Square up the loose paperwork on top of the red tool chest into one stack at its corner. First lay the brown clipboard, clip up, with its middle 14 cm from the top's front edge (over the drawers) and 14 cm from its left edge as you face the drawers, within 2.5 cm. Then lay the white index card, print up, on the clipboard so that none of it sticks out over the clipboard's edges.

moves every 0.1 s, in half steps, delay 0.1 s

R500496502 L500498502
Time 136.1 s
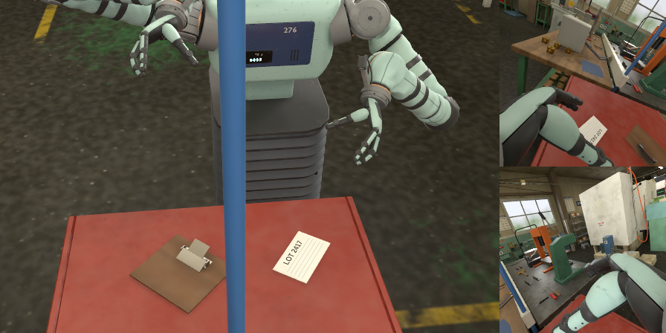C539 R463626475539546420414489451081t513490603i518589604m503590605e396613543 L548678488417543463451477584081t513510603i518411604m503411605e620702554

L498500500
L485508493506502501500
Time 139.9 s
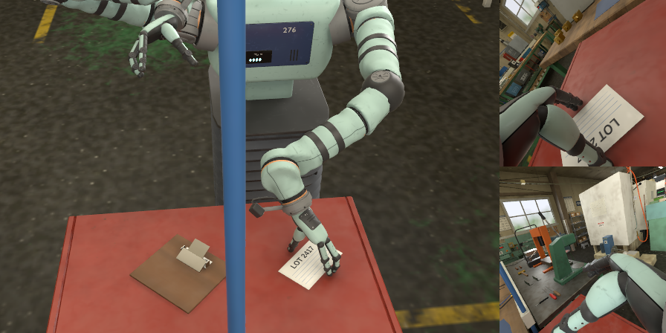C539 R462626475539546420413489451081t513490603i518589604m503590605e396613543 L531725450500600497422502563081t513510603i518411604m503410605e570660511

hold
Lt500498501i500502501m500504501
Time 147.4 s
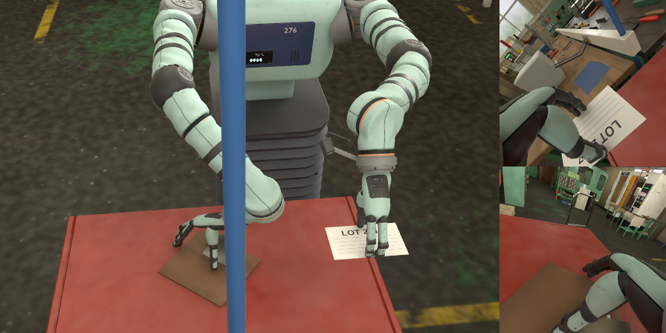C539 R471724452470590468420494559081t513489603i518589604m503590605e460650497 L549677420497600498489501599058t513495605i518426605m503425605e580642511

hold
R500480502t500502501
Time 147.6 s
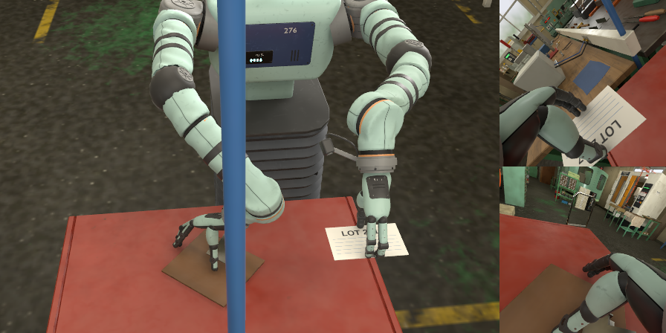C539 R471724452470590468420494559081t513488603i518589604m503590605e460650497 L549677420497600498489501599058t513495605i518426605m503425605e580643511

R502462504
R511448509
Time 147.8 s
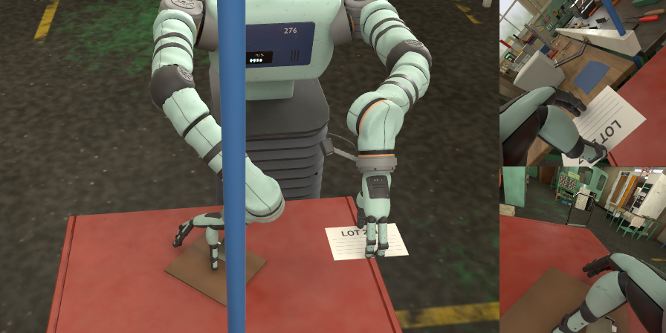C539 R471722452469590468420494559081t513489603i518589604m503590605e460649497 L549677420497600498489501599058t513495605i518426605m503425605e580643511

R527444514500498502500
R550462523t500499500
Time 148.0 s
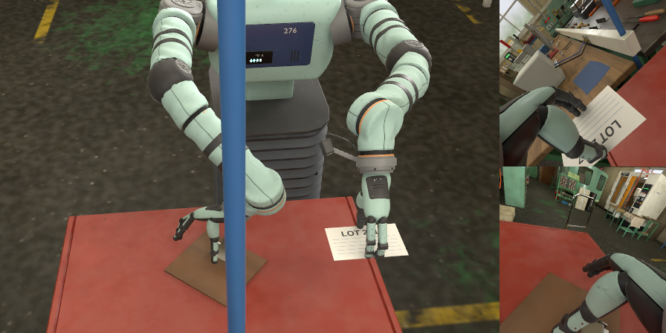C539 R472717453470590468420494559081t513490603i518589604m503590605e460645497 L549677419497600498489501599058t513495605i518426605m503425605e580642511

R570488530500496500500
R568510526
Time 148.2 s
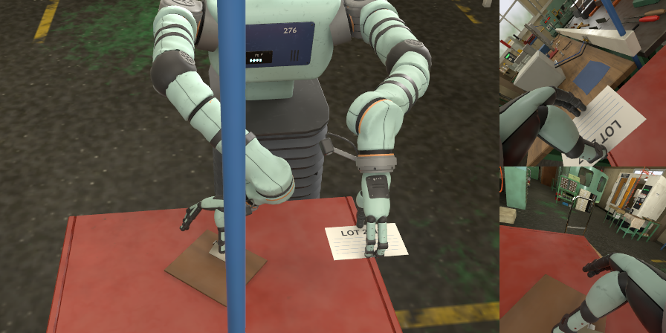C539 R478713455469590468419493558081t513490603i518589604m503590605e463642498 L549677420497600498489501599058t513495605i518426605m503425605e580642511

R551522517500498500500
R522534504500498500500
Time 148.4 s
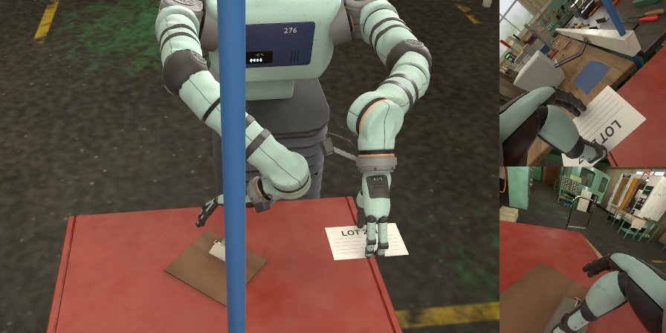C539 R486714458470590467418493557081t513489603i518589604m503590605e469643499 L549677420497600498489501599058t513495605i518426605m503425605e580642511

R497540494
R487534491
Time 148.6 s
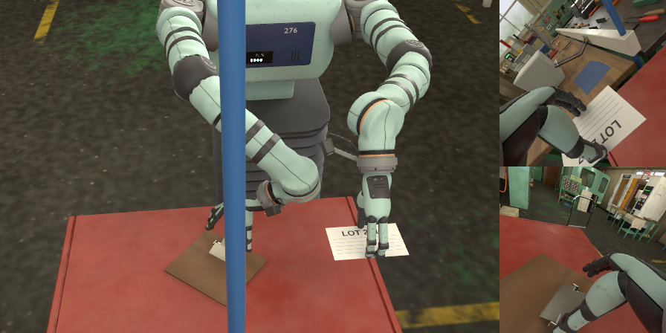C539 R489718458470590467418493557081t513489603i518589604m503590605e472646499 L549677420497600498489501599058t513495605i518426605m503425605e580642511

R489522493
R494508497
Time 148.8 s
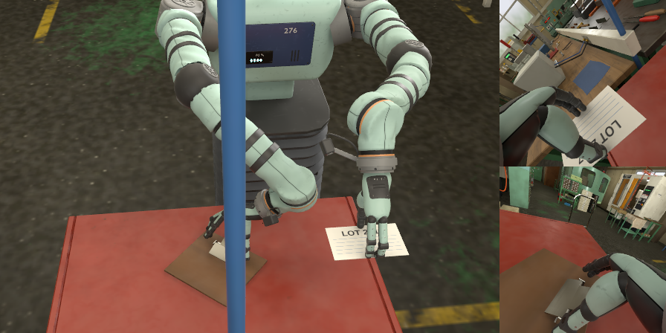C539 R487722456470590467418493556081t513489603i518589604m503590605e472650499 L549677420497600498489501599058t513495605i518426605m503425605e580642511

hold
hold
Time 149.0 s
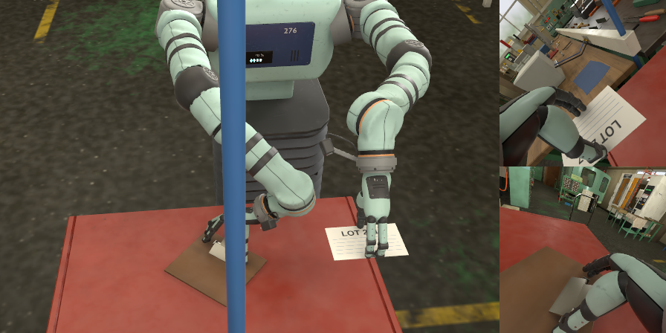C539 R487724456470590467418493556081t513489603i518589604m504590605e472651499 L549677420497600498489501599058t513495605i518426605m503425605e580642511

R498498502
hold
hold
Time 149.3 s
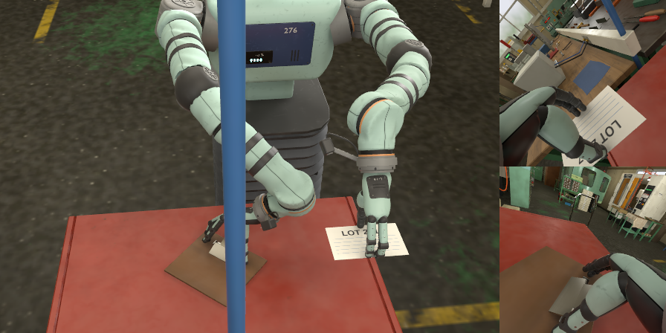C539 R487724456470590467418493556081t513489603i518589604m504590605e472651499 L549677420497600498489501599058t513495605i518426605m503425605e580642511

Rt500507501i500495501m500494500
Rt500513501i500489501m500489500
Rt500513501i500488500m500488500
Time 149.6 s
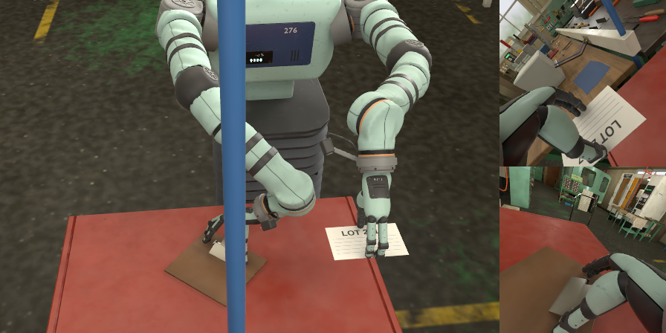C539 R487724456470590467418493556081t513491603i518586605m504588605e472651499 L549677420497600498489501599058t513495605i518426605m503425605e580642511

Rt499499501i500489500m500487501
Rt499499502i500500501m499500501
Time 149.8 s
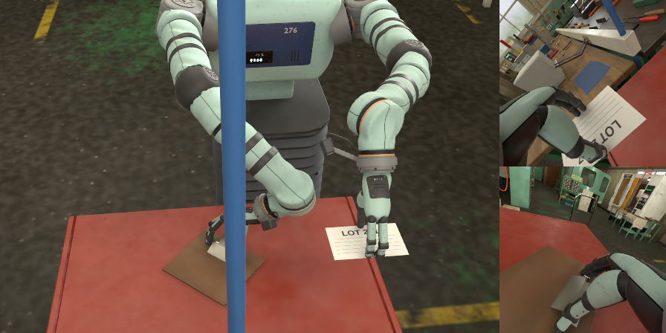C539 R487724456470590467418493556072t513495603i518579605m504581605e472651499 L549677420497600498489501599058t513495605i518426605m503425605e580642511

Rt499505503i499498501
Rt500507502i499498501m499501500
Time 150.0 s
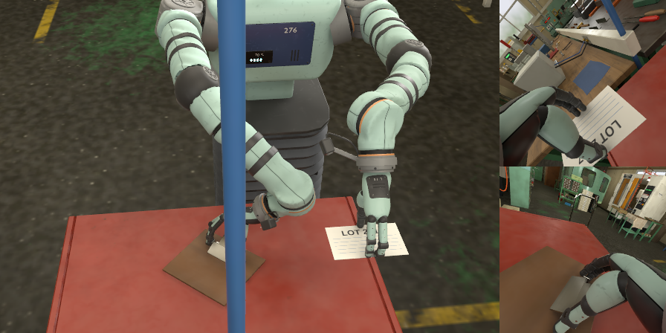C539 R487723456470590467418493556072t513494605i518579606m504579605e472651499 L549677420497600498489501599058t513495605i518426605m503425605e580642511

Rt500510502i500494500m500498500
Rt500510502i500494500m500497500
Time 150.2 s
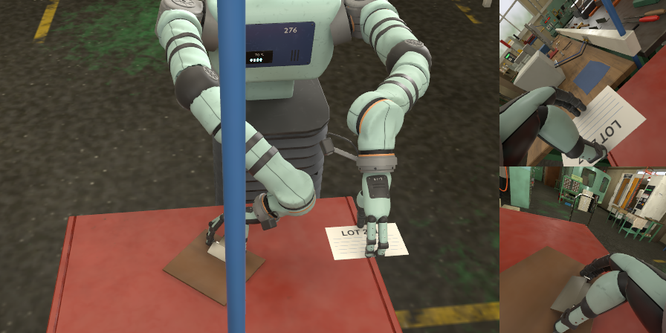C539 R487723456470590467418493556071t513496605i518578606m504580605e472651499 L549677420497600498489501599058t513495605i518426605m503425605e580643511

Rt499510502i500493500
Rt499511501i499493500m500496500
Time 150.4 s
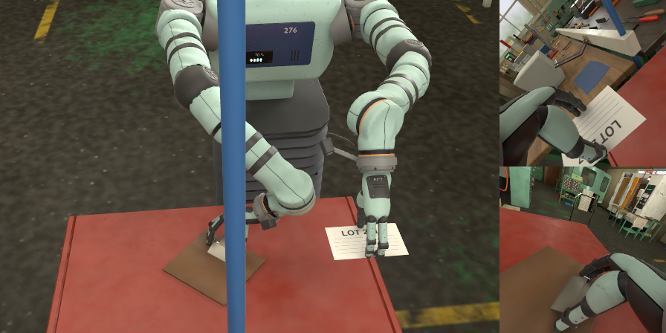C539 R487723456470590467418493556068t514498606i518577606m504580605e472651499 L549677420497600498489501599058t513495605i518426605m503425605e580643511

R505500507502496500500t499512501i499493500m500495500
R517496514502490500500t500513501m500494500
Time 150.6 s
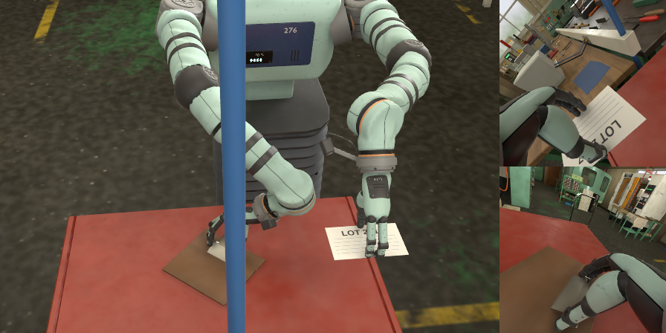C539 R487723456470590467417493556066t514499606i519574606m504579605e472651499 L549677420497600498489501599058t513495605i518426605m503425605e580643511

R536494523500482500500t498512500i499494500m500493499
R559496533500472500500m500491499e524500506
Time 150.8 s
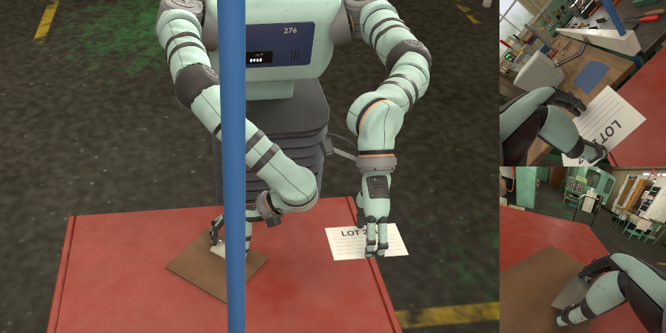C539 R490723457472590466415493551061t515502606i518572606m503580605e472650499 L549677420497600498489501599058t513495605i518426605m503425605e580643511

R573496541500464500500
R576496543500462500500t498512500i499496500m501490500
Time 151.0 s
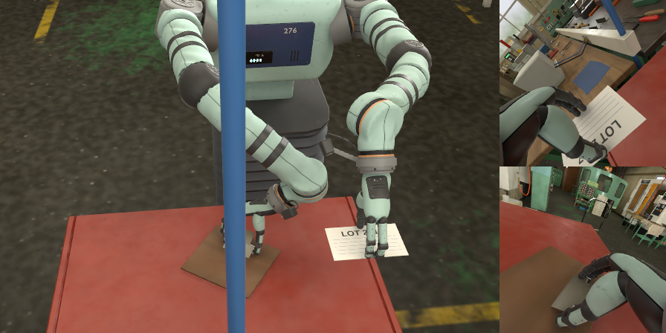C539 R497723461477590463409493541061t514502606i518571606m503579605e475649499 L549677419497600498489501599058t513495605i518426605m503425605e580642511

R577496541500462500500
R577496539500460500500
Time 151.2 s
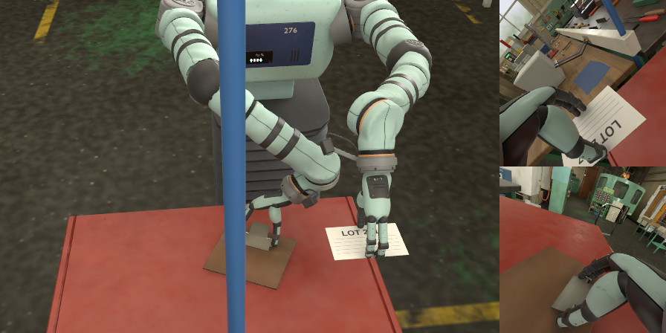C539 R506723465482590459404493527061t514502606i518571606m503579605e479648501 L549677420497600498489501599058t513495605i518426605m503425605e580642511

R573496537500462500500
R571496535500464500500
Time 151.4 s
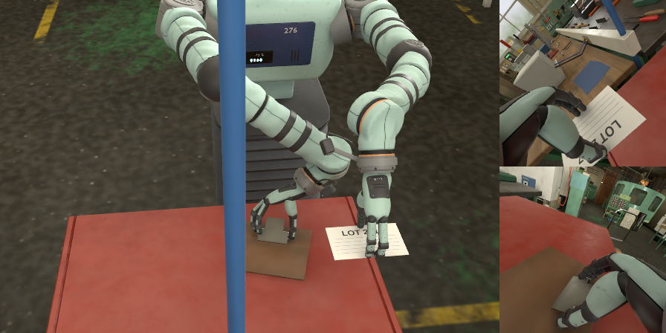C539 R515723469489590457401493511061t513502606i518571606m503579605e484647502 L549677420497600498489501599058t513495605i518426605m503425605e580642511

R560498530500468500500
R542498522500476500500
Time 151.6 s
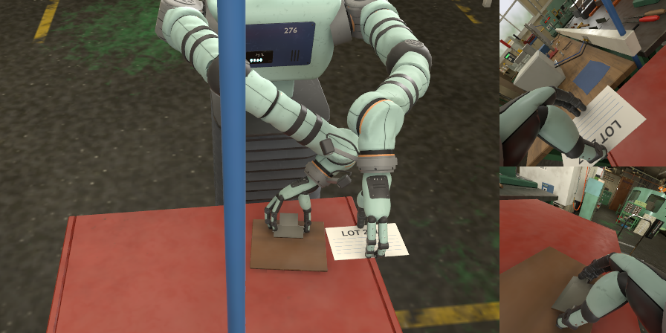C539 R523723473494590456400493498061t513501605i518571606m503579606e489647505 L549677420497600498489501599058t513495605i518426605m503425605e580642511

R525500514500486500500
R509500507
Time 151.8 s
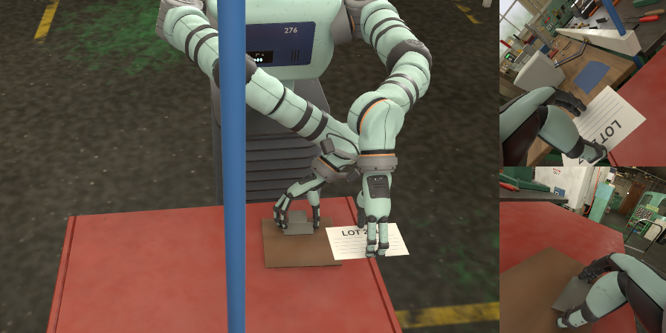C539 R527723475498590455401493490061t513501606i518571606m503579606e491646506 L549677420497600498489501599058t513495605i518426605m503425605e580642511

hold
hold
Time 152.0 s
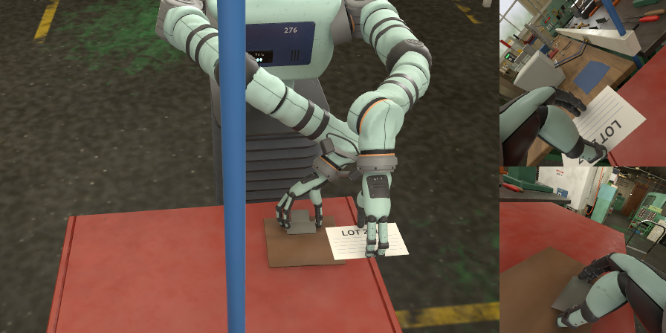C539 R528723475498589455401493489061t514502606i518571606m503579606e492647507 L549677420497600498489501599058t513495605i518426605m503425605e580642511

hold
R498496502
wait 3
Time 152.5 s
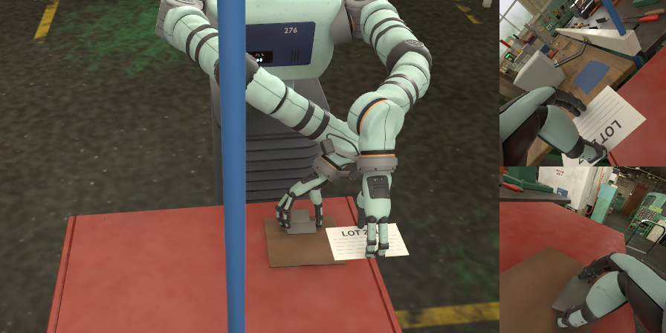C539 R528723475498590456401493489061t513502605i518571606m503579606e492646507 L549677420497600498489501599058t513495605i518426605m503425605e580643511

R498498502t499508500i500498500m501494500
Rt500501500i500499500m500499500
Rt500499500i500501500m500501500
Rt500499500i500502500m500502500
Rt500498500i500503500m500502500
Rt500498500i500504500m500503500
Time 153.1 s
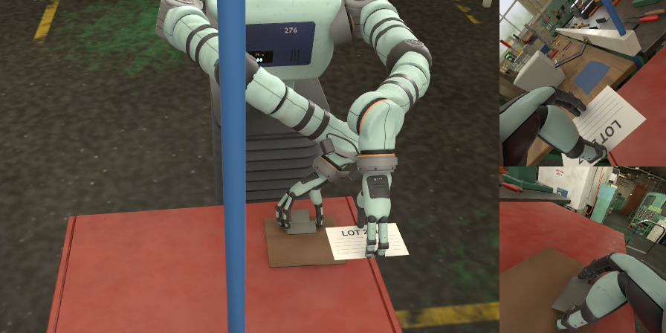C539 R528723475498590456401493489065t514499605i518572606m503581606e492646507 L549677420497600498489501599058t513495605i518426605m503425605e580642511

Rt500493499i500513500m500507500
Rt499491498i499517498m501508500
Ri499514497
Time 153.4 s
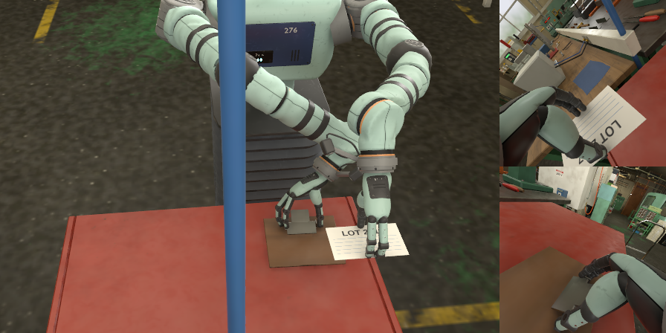C539 R528723475498590456401493489071t514497605i518577606m503584606e493647507 L549677420497600498489501599058t513495605i518426605m503425605e580642511

Ri500506498
Ri500502499
